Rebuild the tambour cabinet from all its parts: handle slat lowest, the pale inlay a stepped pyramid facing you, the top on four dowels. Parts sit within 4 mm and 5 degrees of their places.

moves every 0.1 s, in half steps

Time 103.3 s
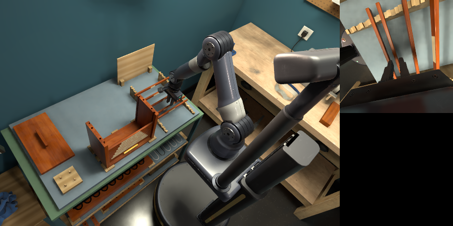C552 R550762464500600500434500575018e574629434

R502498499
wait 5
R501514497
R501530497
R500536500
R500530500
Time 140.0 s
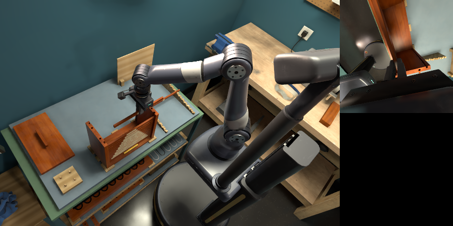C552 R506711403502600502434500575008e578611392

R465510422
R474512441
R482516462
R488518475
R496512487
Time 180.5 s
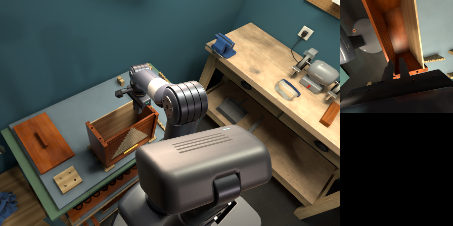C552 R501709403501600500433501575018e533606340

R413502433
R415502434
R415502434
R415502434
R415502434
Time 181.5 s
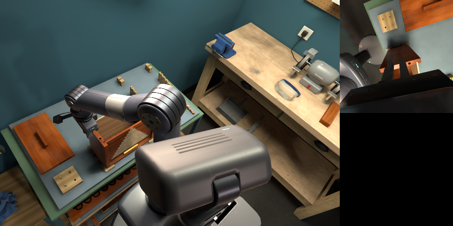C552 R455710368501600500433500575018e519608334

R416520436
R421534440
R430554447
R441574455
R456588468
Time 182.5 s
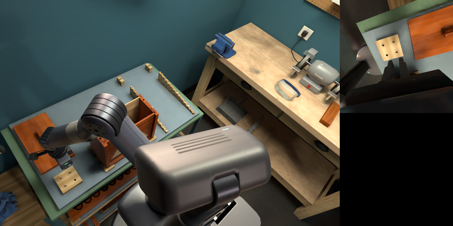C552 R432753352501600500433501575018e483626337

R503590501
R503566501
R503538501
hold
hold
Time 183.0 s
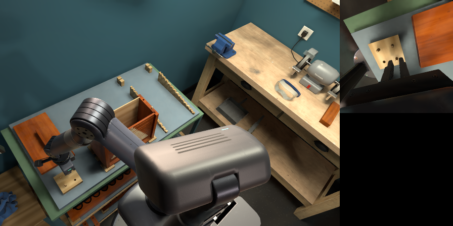C552 R432765352500600500433500575018e475635340

hold
hold
R503514501
R503528501
R503532501
R502526499
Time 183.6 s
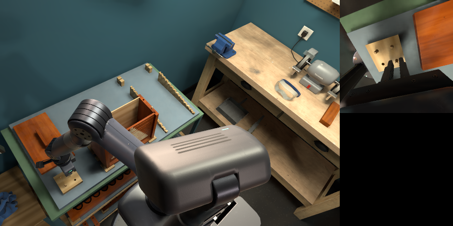C552 R432770352500600500433500575018e472639340

R500516500
hold
hold
R504498500500500500482
hold
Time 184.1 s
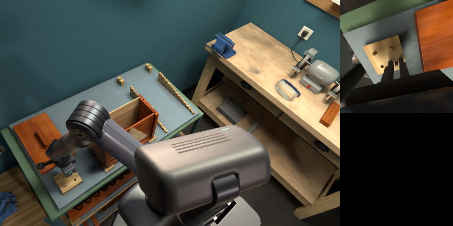C552 R432773352500600500433500575013e471640341

hold
hold
hold
hold
R503476501
R502450499
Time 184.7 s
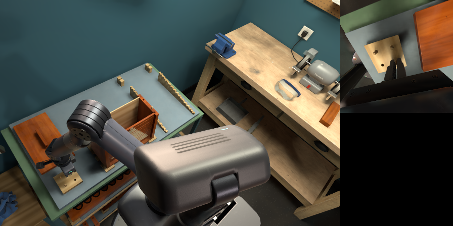C552 R432769352500600500433500575007e472639341

R502430499
R502418499
R503406501
R503396501
R503392501
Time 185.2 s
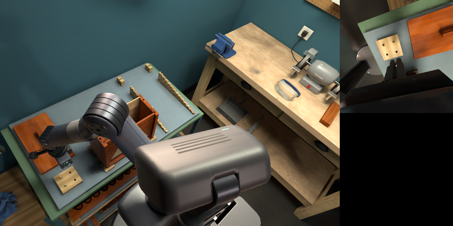C552 R432745352500600500433500575007e485625337

R504392503
R508394507
R515396513
R524400522
R533406533
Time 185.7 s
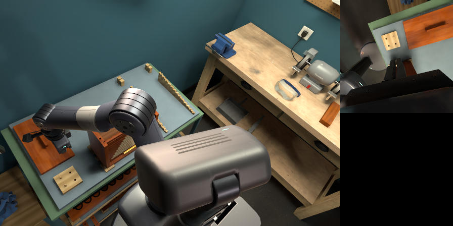C552 R436717355500600500433500575007e502614334

R547422548
R561438562
R569460571
R574480576
R576494576
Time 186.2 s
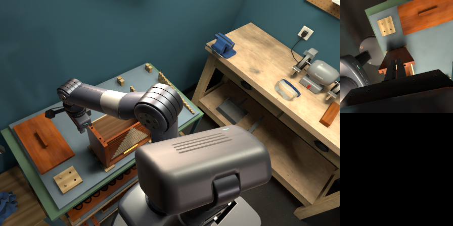C552 R453705372500600499433500575007e517608335

R576500576
R577502578
R576502579
R576504579
R577504578
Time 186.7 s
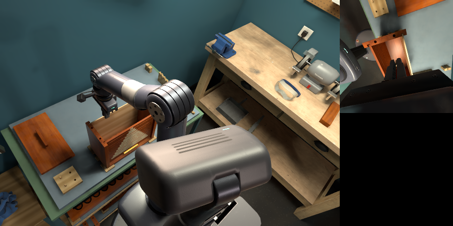C552 R474706393500600499433501575007e524607339

R577502578
R576502579
R577504578
R576504576
R575504577
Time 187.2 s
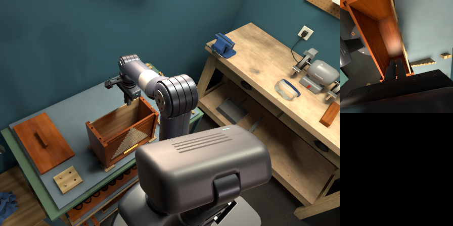C552 R494706413500600499433500575007e528609346

R571508575
R560508560
R543510544
R531512532
R525514524
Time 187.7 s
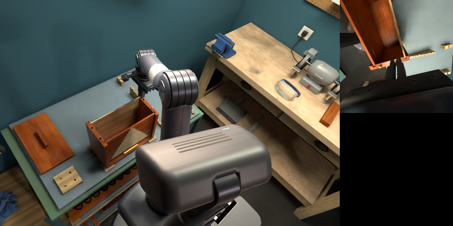C552 R507709427500600499433501575007e530612356

R516520515
R509522509
R504514505
hold
R501500497
hold
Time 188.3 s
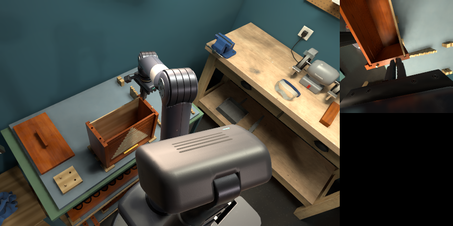C552 R509713428500600499433500575007e530613359

hold
R500504500
R499510498
R499514498
R502510499
R502506499
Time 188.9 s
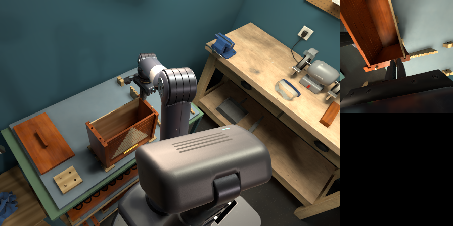C552 R509715428500600499433500575007e529613360

hold
hold
hold
R502504499
R502510499
R502514499
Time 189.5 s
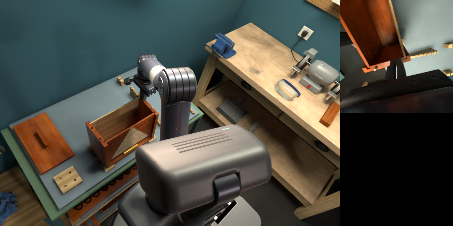C552 R509717428500600500433500575007e529614360

R502512499
R501506497
R501502497
hold
hold
R502500499500500500511
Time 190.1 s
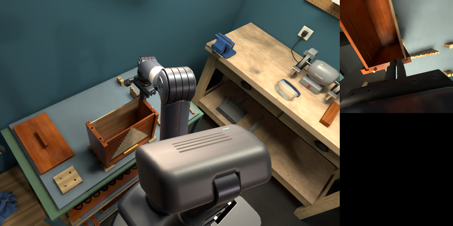C552 R509718428500600500433500575007e529614361

hold
hold
hold
R499488498
R499468498
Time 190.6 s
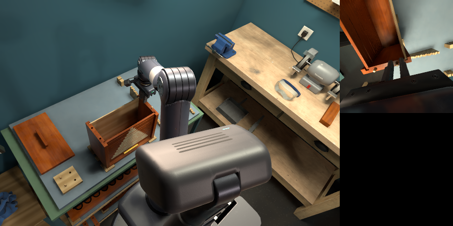C552 R509718428500600500433500575018e529614361

R489456485
R471460463
R453472438
R440486425
R434496418
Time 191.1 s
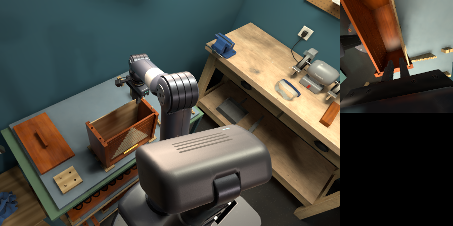C552 R499709417500600500433500575018e528610350

R434500418
R433500417
R433500417
R433500415
R433502415
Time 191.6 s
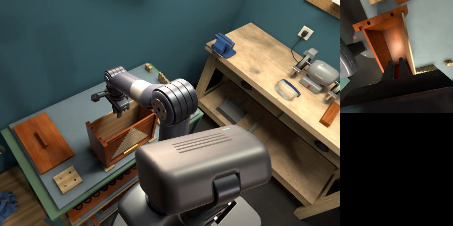C552 R481710395501600500433500575018e526607339

R432500417
R432500417
R433502417
R433502417
R433502417
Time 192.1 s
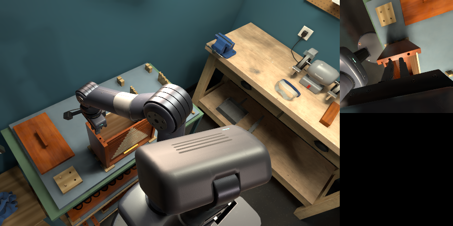C552 R462710372501600501433500575018e522607334

R432500417
R432504417
R432508417
R434520418
R439534423
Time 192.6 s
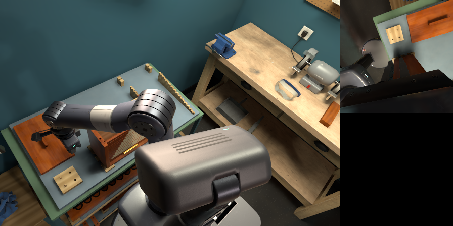C552 R444712350501600501433500575018e512609330

R444552434
R454572445
R465588459
R478598473
R489602487
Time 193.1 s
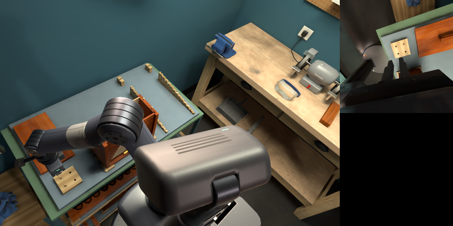C552 R432733337501600501433500575018e494618328

R498606496
R500606500
R503604501
R503588501
R503566501
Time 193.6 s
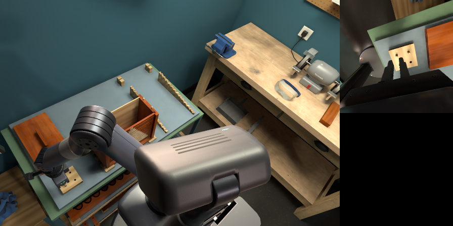C552 R431760336501600500433500575018e477631330

R503538501
hold
R503500501
hold
hold
R501512502
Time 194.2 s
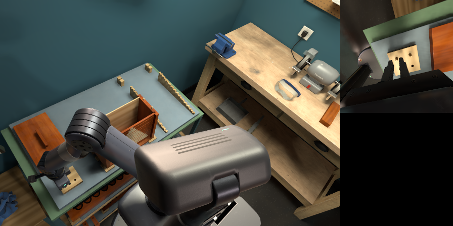C552 R431766336501600500433500575018e474634330

R501528502
R502532499
R502526499
R503516501
hold
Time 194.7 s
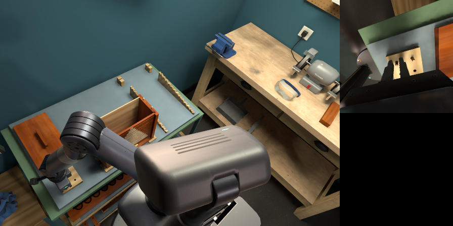C552 R431772336501600500433500575018e470639331

hold
R502498499500500500482
hold
hold
hold
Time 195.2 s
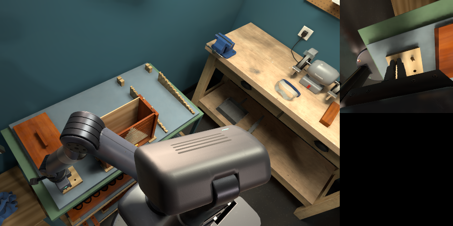C552 R431772336501600500433500575007e470639331

hold
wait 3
R503476501
R503452501
R503430501
R502420499
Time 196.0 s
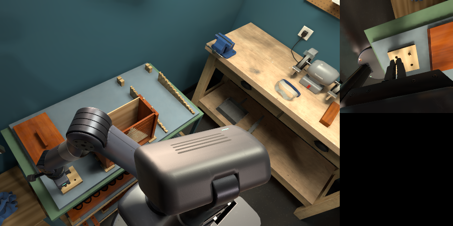C552 R431761336500600500433500575007e475633330

R502406499
R502398499
R503392501
R504392503
R507394505
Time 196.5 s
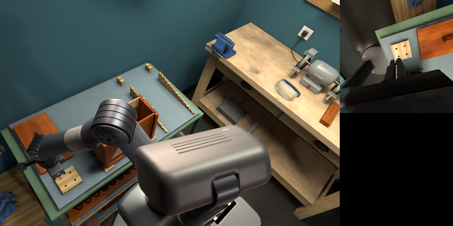C552 R432734336500600500433500575007e491619328

R514394511
R524400522
R535406532
R548422546
R562440559
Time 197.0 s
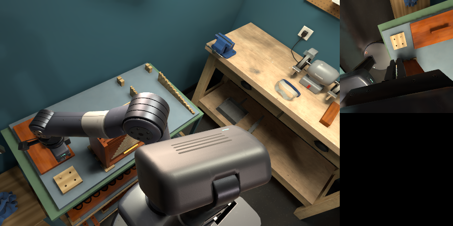C552 R441709344500600500433500575007e510610328

R572462567
R577482572
R577498574
R574506571
R561512557
